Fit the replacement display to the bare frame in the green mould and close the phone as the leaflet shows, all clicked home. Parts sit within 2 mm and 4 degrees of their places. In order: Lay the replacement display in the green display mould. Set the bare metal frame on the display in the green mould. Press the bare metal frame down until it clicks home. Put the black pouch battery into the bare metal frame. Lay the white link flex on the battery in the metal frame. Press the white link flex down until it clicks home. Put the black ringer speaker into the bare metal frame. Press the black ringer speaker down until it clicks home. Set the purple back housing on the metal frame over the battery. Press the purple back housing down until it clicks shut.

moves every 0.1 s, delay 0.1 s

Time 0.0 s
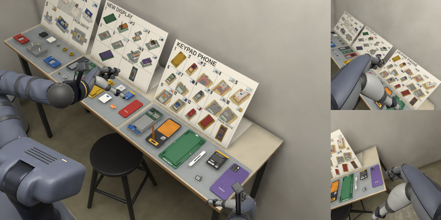C546 R546737387459563566591527532096t515488623i521606624m504606625r487607622l472604602e539745280 L463695468582552523525503403096t515512623i521394624m504394625r487393622l472396602e359691463

hold
B499500503
B495500512
B490500524
L497499500 B485500536
R497498500 B480499547
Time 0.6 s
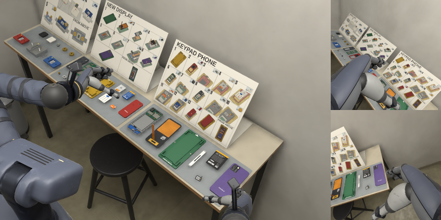C546 R542737391455563564589527536096t515488623i521606624m504606625r487607622l472604602e540745283 L455695468581552527530503405096t515512623i521394624m504394625r487393622l472396602e353691459

R498499501 L497499499 B476499557
B473498563
L499500499 B471498569
L499500499 B469498573
B467498575
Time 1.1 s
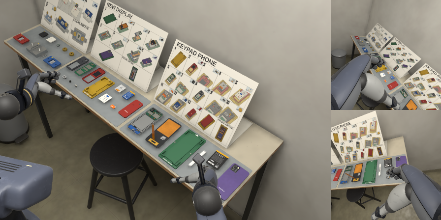C546 R516737410442563551578527556096t515488623i521606624m504606625r487607622l472604602e539746303 L412695464573552545551502414096t515512623i521394624m504394625r487393622l472396602e318692433

B467498576
R499499499 B468498575
B470498571
B472498565
B475498557
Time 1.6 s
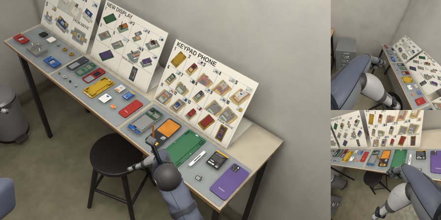C546 R479736422430563533559527576096t515488623i521606624m504606625r487607622l472604602e533745326 L365695445557552564573502432096t515512623i521394624m504394625r487393622l472396602e283692389

B479499548
R502501500 B483499538
B488499529
L502500502 B493499517
R502500500 L502500502 B499499505
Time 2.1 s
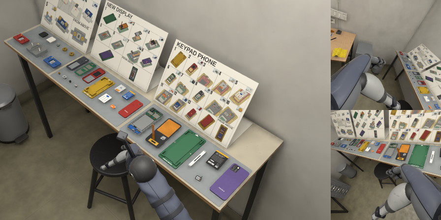C546 R459736424425563522547527584096t515488623i521606624m504606625r487607622l472604602e525746339 L342695429547552572583503444096t515512623i521394624m504394625r487393622l472396602e269692358

B508499496
B520499489
B532499484
L502502505 B542499480
L502502505 B551499475
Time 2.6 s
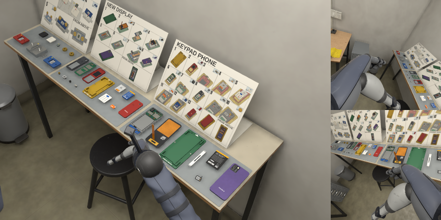C546 R466736430426563525551526582096t515488623i521606624m504606625r487607622l472604602e528745343 L350695440549552570581503441096t515512623i521394624m504394625r487393622l472396602e272692368

B558498470
R502501501 B562498467
L502500501 B563498466
B563498467
B560498468
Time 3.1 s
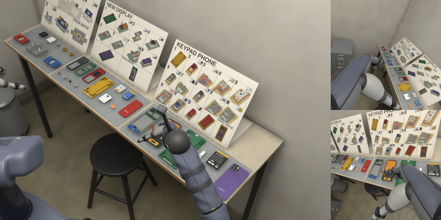C546 R492737453430563534560527575096t515488623i521606624m504606625r487607622l472604602e541745357 L378695477558552563573503432096t515512623i521394624m504394625r487393622l472396602e290691412

B553498471
B545499475
B536499481
R498498497 B525499486
L497499497 B513500493
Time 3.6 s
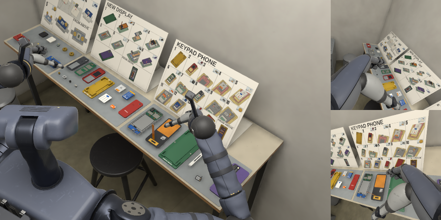C546 R513737467433563540567527569096t515488623i521606624m504606625r487607622l472604602e554745367 L402696503563552557566502425096t515512623i521394624m504394625r487393622l472396602e310691449

R497498498
hold
hold
hold
R502501501
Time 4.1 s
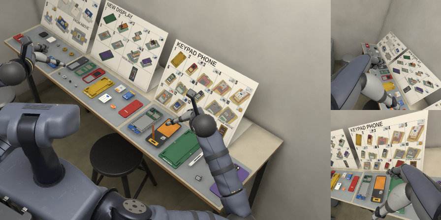C546 R513736468434563541567527569096t515488623i521606624m504606625r487607622l472604602e555745369 L403695503564552557566503425096t515512623i521394624m504394625r487393622l472396602e312692453

hold
hold
hold
hold
hold
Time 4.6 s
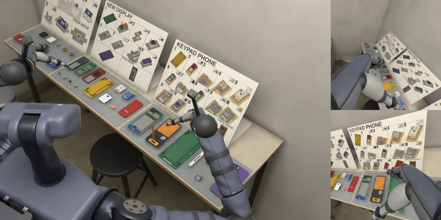C546 R514736467434563541568527569096t515488623i521606624m504606625r487607622l472604602e555745369 L403695504564552557565503424096t515512623i521394624m504394625r487393622l472396602e312692453

hold
Ri501500500r500489501l500498501
Ri502500500m501500500r500458494l502476507
Ri502500500m502500500r502437467l506446496
Rm502500500r503451448l507440468
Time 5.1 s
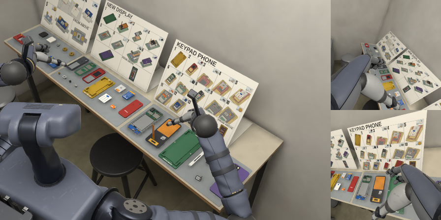C546 R514737468434563541568527569096t515488623i523605624m505606625r487575619l473587608e555745368 L403695504564552557565503424096t515512623i521394624m504394625r487393622l472396602e312692453

Rl505464455
Rl501491466
Rl500501485
Rr500501495
Rl500500497 Lt507496501i500497499m500499500
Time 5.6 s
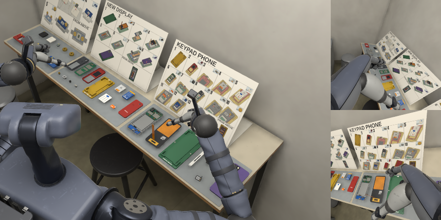C546 R514737468434563541568527569096t515488623i523606624m506606625r490539570l479539562e555745368 L403695504564552557565503424096t515512623i521394624m504394625r487393622l472396602e312692453

Lt537474501i501491496m500491499r500496499
Lt557443487i503475486m500478495r499487495l497496497
Lt548419466i505470479m500462483r497472485l494491493
Lt508414454i504473478m500466480r496470480l490484486
Lt485441465i503485485m500479484r496480485l491484485
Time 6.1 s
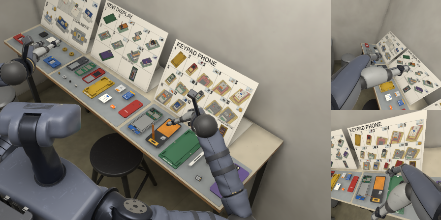C546 R514737468434563541568527569096t515488623i523606624m506606625r490540566l478539559e555745368 L403695504564552557565503424063t579442602i525368609m504361614r485371611l468391599e312692453

Li501495495r498491492l495493493
Lt488492497i499501501m500499499l498498497
Lt495506506i493524518m500522515r500508507l499502501
Lt493521512i491558527m500575518r503555521l502524513
Lt484535511i493577518m502600483r506593498l510562506
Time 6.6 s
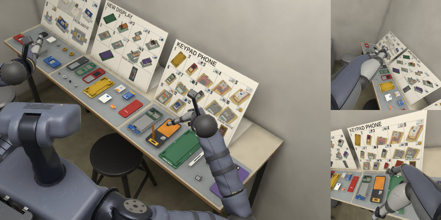C546 R514737468434563541568527569096t515488623i523606624m506606625r490540566l478539559e555745368 L403695504564552557565503424018t557403581i521377615m504364616r483364606l461384593e312692453

Lt472542500i497559504m502575454r507584457l515573475
Lt473535493m503530457r504543448l512549458
Lt482522495m501505481l507515468
Lt493509496i500502499m500501494l503501488
Lt494502497r500500497l501500495
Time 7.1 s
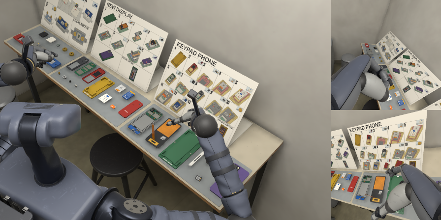C546 R514737468434563541568527569096t515488623i523606624m506606625r490540566l478539559e555745368 L403695504564552557565503424000t525454584i517449625m506456576r490460568l477462564e312692453

Lt497501497i500501500l500499496
R497499500500499501500
R493499500500499504500 Li500499500
R489498499500498506500e501499498
R484498498500497509500e501497498
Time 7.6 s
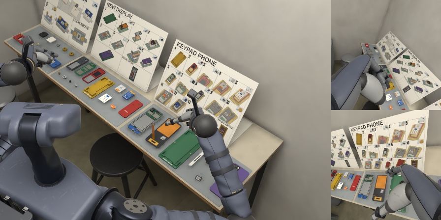C546 R512736468431560540566529569096t515488623i523606624m506606625r490540566l478539559e555746369 L403695504564552557565503424000t521456581i517453624m506456574r490460566l477461560e312692453

R481496498500496511500e501498499 Li500498501
R477495497499496514500e500499500 Li500498501
R474493496498495516500e500499500
R471491495497494519500e500500501
R469489494497495522500e501498499
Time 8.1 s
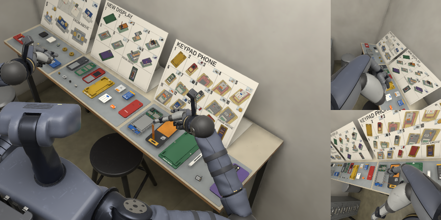C546 R499733466415541533550546573096t515488623i523606624m506606625r490540566l478539559e555745368 L403695504564552557565503424000t521456581i518452625m506456574r490460566l477461560e312691453

R469486492495495524500e502496498
R470482490493495527500e501498499
R470479490492495529500e500499500
R472477490490496531500e500498500
R476475491487496533500e501498499
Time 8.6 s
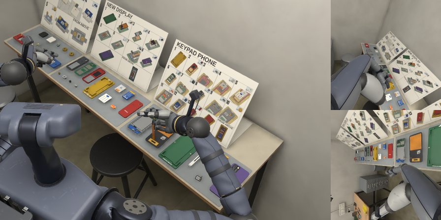C546 R481721460402498522514571569096t515488623i523606624m506606625r490540566l478539559e556744368 L403695504564552557565503424000t521456581i518452625m506456574r490460566l477461560e312691453

R480473492485497535500e501499498
R486471495482498536500e501498499
R492471499480498537500e501497500
R498471503478499538500e501497500
R504473508476500539500e500498501
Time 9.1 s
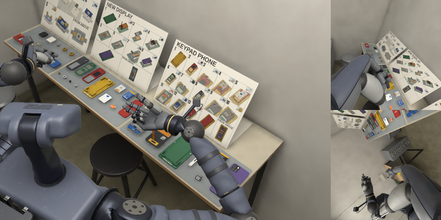C546 R474704458423444529457580541096t515488623i523606624m506606625r490540566l478539559e556742368 L403695504564552557565503424000t521456581i518452625m506456574r490460566l477461560e312692453

R510476514474501539500e501498501
R515479520473502538500e500498505
R520484525473504538500e500496506
R524489529473505538500e500495507
R527495532472506536500
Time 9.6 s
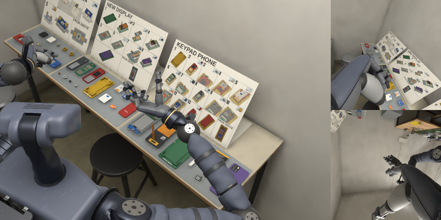C546 R484692470475429566410542512096t515488623i523606624m506606625r490540566l478539559e557740370 L403695504564552557565503424000t521456581i518452625m506456574r490460566l477461560e312691453

R528502533471507534500
R527508533470507533500
R524515531470507531500e500492512
R519521527469508529500e498494515
R513526521468507527500e499492513
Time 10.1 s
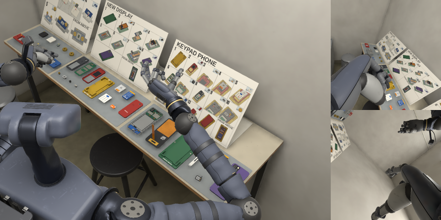C546 R500698489519476595402488516096t515488623i523606624m506606625r490540566l478539559e557735376 L403695504564552557565503424000t521456581i518452625m506456574r490460566l477461560e312691453

R509530515468506525500e499489512
R503532509468505522500e499489512
R498533503468504520500e499489511
R493532497469503518500e497489513
R490531491469503515500
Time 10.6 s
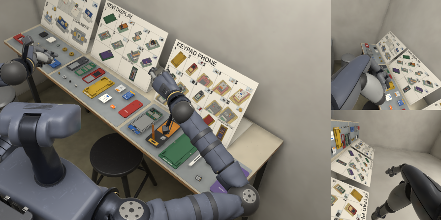C546 R502718495524545586416465542096t515488623i523606624m506606625r490540566l478539559e556730383 L403695504564552557565503424000t521456581i518452625m506456574r490460566l477461560e312692453

R488528486470502513500
R487524482472501512500
R486520479473500510500
R485516477474499508500
R486513477476499507500
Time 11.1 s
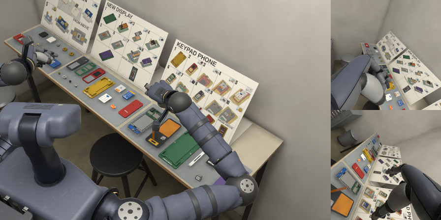C546 R495733484511587549424476560096t515488623i523606624m506606625r490540566l478539559e554725388 L403695504564552557565503424000t521456581i518452625m506456574r490460566l477461560e312692453

R488510477479499506500e498490506
R489506477481498505500
R491504479483498504500
R492503481486498503500
R494501484488499502500
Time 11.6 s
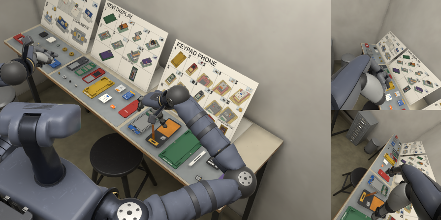C546 R488738470501599514424492564096t515488623i523606624m506606625r490540566l478539559e553721392 L403695504564552557565503424000t521456581i518452625m506456574r490460566l477461560e312692453

R495500487491499501500
R496500490493499501500
R498500494495499501500e500495501
hold
R500500500
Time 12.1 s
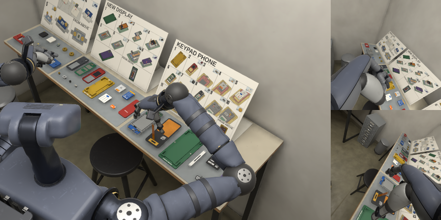C546 R486738464499600500423499564096t515488623i523606624m506606625r490540566l478539559e553719393 L403695504564552557565503424000t521456581i518452625m506456574r490460566l477461560e312692453

hold
hold
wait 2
Le499495495
Le499491491
R501501501t500505501i500492501m500495500 L500501500500501501500e498494492
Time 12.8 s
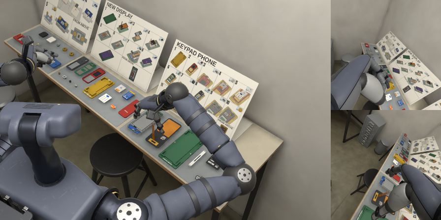C546 R486739464499600500423499564096t515488623i523606624m506606625r490540566l478539559e553719393 L403695504564552557565503424000t521456581i518452625m506456574r490460566l477461560e312691452

R504506510t500511501m500489500 L500506502499506502500
R507513521t500508501i500493500m500490500 L500512505498512504500
R510521533t500505500i501496500m500495500 L499519509498518507500
R512526541t500505501m500498500 L500523511498522509500
R514528543t500501500i500499500 L502525511498525509500
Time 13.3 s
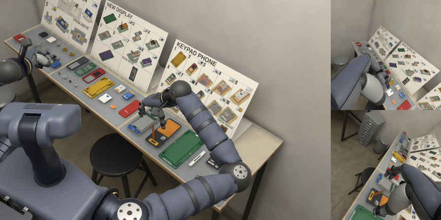C546 R490745475499600500423499564082t515498624i524595625m506596625r490540566l478539559e551722397 L403702506570559541547505412000t521456581i518452625m506456574r490460566l478461560e309704454

R515529542 L503526511498526509500
R513532538 L505527510500526510500
R509536532e486511518 L507526510502525510500
R504539523 L509525511503525509500
R500540515 L510526511505526508500
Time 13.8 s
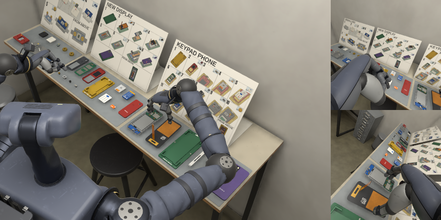C546 R496764496499600500423499564081t515499624i523595625m506595625r490540566l478539559e543729408 L406717510569572506499509400000t521456581i518452625m506456574r490460566l478461560e313735460

R498534508 L513525511507526506500
R499524503 L516524511509525505500e502500503
R499512500 L518523511511524504500
L519523510512524503500
R500500500 L521521511514523501500
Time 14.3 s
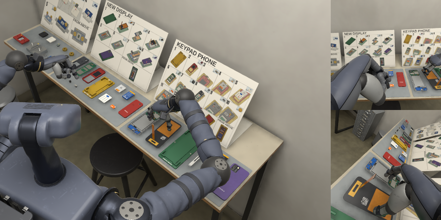C546 R495777499499600500423499564081t515499624i523595625m506595625r490540566l478539559e539736410 L414731516559580486452520415000t521456581i518452625m506456574r490460566l478461560e315738462

L524520511515523500500
L525520510515522499500
L526518509516521498500
L526517509517520496500
L527516509517520496500
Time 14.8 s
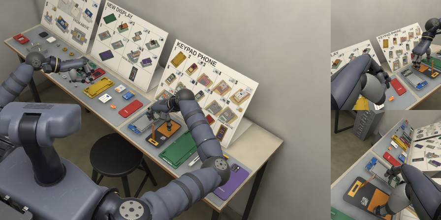C546 R495777499499600501423499564081t515499624i523595625m506595625r490540566l478539559e539736410 L427742522554583486423541451000t521456581i518452625m506456574r490460566l478461560e330751471

L527515509517519496500
L527514509517519495500
L527514508516519495500
L524512507514518496500
L518509506511514498500
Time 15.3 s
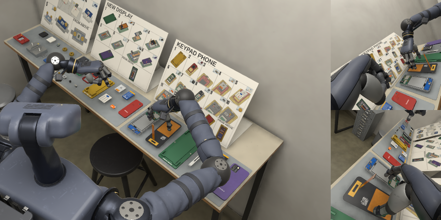C546 R495777499499600501423499564081t515499624i523595625m506595625r490540566l478539559e539736410 L442750527557582490418556496000t521456581i518452625m506456574r490460566l478461560e350761478

L513506504508509499500
L506503502505504499500
hold
hold
hold
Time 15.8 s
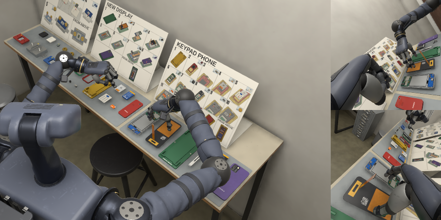C546 R495777499499600501423499564081t515499624i523595625m506595625r490540566l478539559e539736410 L447752528557582492419558512000t521456581i518452625m506456574r490460566l478461560e359761481

R503509499
R506518498
R508523497500501500500
R508523497
R505519498
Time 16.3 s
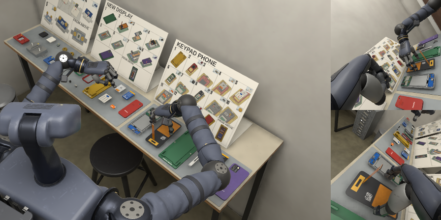C546 R498785498499600500423499564081t515499624i523595625m506595625r490540566l478539559e540740409 L447752528557582492419557511000t521456581i518452625m506456574r490460566l478461560e359761481

R501514499
R500510500
R500509500
R500506499
hold
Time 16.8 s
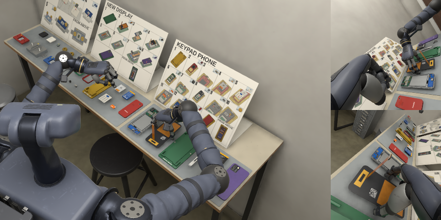C546 R498790498499600501423499564081t515498624i523595625m506594625r490540566l478539559e539743408 L447752528557582493419558511000t521456581i518452625m506456574r490460566l478461560e359761481

Rt500501500
hold
Rt500505500i500495500m501496500
Rt500506500i500494500m500495500
Rt500507500i500494500
Rt500508500
Rm500494500
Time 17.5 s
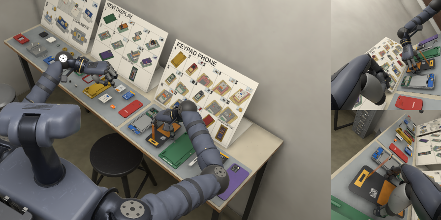C546 R498790498499600501423499564078t515498624i523589625m506594625r490540566l478539559e539743408 L447752528557582492419557511000t521456581i518452625m506456574r490460566l478461560e359761481

hold
Rt500506501i500498500m500499501
Rt501511501i500495500m500498501r500500498l501501499
Rt501516501i500492500m500496500r500500497l501501497
Rt501517500m500495500r500500497
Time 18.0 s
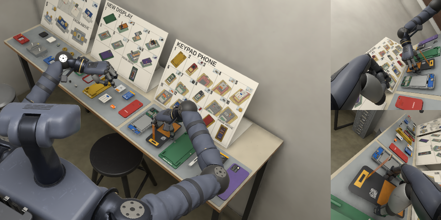C546 R498790497499600501423499564073t515501624i524587625m506591625r490540565l479539559e539743408 L447752528557582492419558511000t521456581i518452625m506456574r490460566l478461560e359761481

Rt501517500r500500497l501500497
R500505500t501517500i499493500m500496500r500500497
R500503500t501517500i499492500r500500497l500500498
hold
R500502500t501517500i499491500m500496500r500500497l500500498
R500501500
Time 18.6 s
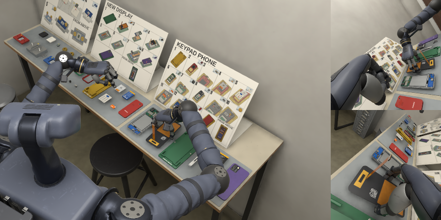C546 R498790497499600501423499564071t515502624i524587625m506589625r490540560l479540554e539743408 L447752528557582492419557511000t521456581i518452625m506456574r490460566l478461560e359761481

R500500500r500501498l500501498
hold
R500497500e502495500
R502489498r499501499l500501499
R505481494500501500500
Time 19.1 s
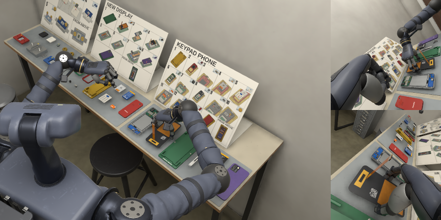C546 R499789497499600500423499564070t514503624i524587625m506589625r491541557l479541552e539742408 L447752529557582492419557511000t521456581i518452625m506456574r490460566l478461560e359761481

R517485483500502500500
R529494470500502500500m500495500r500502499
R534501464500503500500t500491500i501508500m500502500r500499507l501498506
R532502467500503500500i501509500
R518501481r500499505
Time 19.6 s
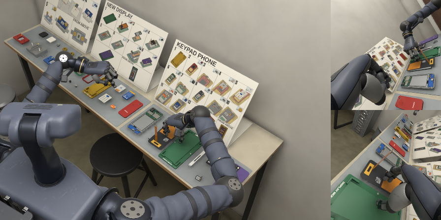C546 R511785484500600501426499568058t515512624i523584625m506586625r490541560l479540555e548740395 L447752528557582492419557511000t521456581i518452625m506456574r490460566l478461560e359761481

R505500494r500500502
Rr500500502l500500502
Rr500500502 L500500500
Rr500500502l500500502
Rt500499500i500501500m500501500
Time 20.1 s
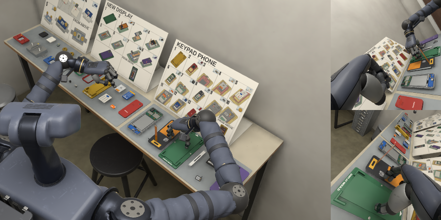C546 R514785481500600501427499568066t515506624i524587625m506588625r490540565l479539559e551741390 L447752528557582492419558511000t521456581i518452625m506456574r490460566l478461560e359761481

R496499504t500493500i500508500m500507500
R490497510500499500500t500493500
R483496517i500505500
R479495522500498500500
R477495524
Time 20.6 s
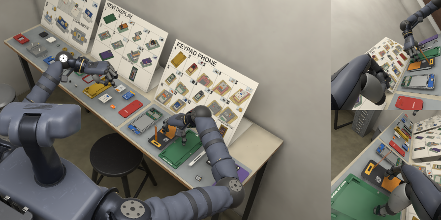C546 R509784487499600501426499567080t515499624i524595625m506594625r490540566l479539560e549741394 L447752528557582492419557511000t521456581i518452625m506456574r490460566l478461560e359761481

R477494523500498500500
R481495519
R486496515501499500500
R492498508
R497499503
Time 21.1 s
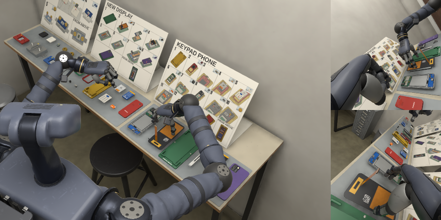C546 R499781497499600501424499565081t515499624i524595625m506594625r490540566l479539560e541740407 L447752528557582492419557511000t521456581i518452625m506456574r490460566l478461560e359761481

R499500500500500500500
L500500500
Rt500499500i500501500m500502500
R505498497498500499500t500498500
R511497493496500497500
R517501489494500496500e505491497
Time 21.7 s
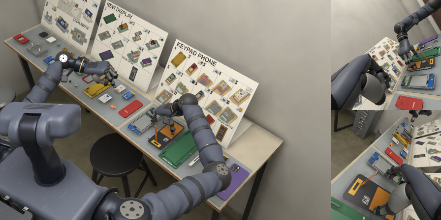C546 R499781497500600499424500565083t515498624i524596625m506596625r490540566l479539560e540739408 L447752528557582492419557511000t521456581i518452625m506456574r490460566l478461560e359761481

R522508485492501495500e506492496
R518511488493501496500
R508511495
R500510500
R498508502
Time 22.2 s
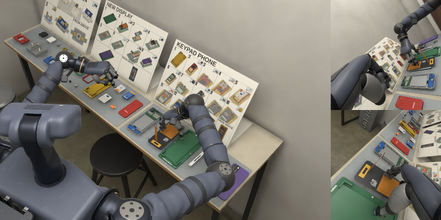C546 R508785491506599489425512565084t515497624i524596625m506596625r490540566l479539560e542737406 L447752528557582492419557511000t521456581i518452625m506456574r490460566l478461560e359761481

R495505504
R492502507
R492498507m500502501
R494491506
R492487506502500501500
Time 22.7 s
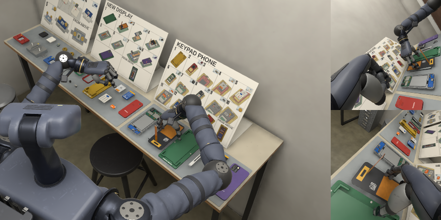C546 R505786494506599489425512565084t515497624i524596625m506596625r490540566l479539560e540738409 L447752528557582492419557511000t521456581i518452625m506456574r490460566l478461560e359761481

R488488507506500504500
R487492507508500505500
R488495507507500504500
R492497506505500503500
hold
